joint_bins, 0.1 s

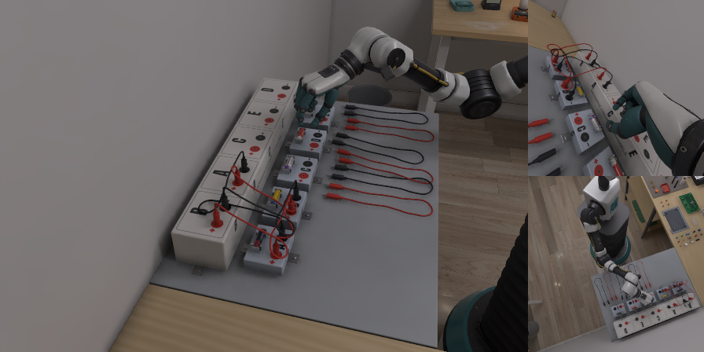R joints 37 27 90 34 -66 -7, 651 -373 968, 36 5 -93, 92 12 36, 13, tips 15 27 125, 15 66 126, 6 44 74, -10 40 66, -21 39 60. Torso joints 314. Base. Camera 1049 501 1576, -24 -74 -63, -95 33 -2

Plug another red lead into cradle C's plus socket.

125 119 134 119 124 106 34 128 128 128 128 128 128 128 128 128 128 128 128 128 128 128 128 128 128 128
